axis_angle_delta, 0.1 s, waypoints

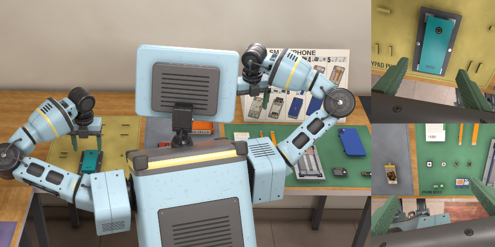R 329 -281 244, 0 0 -100, 0 -100 0, 110. L 399 286 104, 0 0 -100, -25 -97 0, 74. Base. Camera -1095 317 1370, 76 -20 -62, -24 -97 2

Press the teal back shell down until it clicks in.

right position: 0.0 0.0 0.0
left position: -0.8 0.3 1.2; rotation: -0.03 0.85 -0.52 1.0; gripper: 10.0
base: 0.0 0.0 0.0
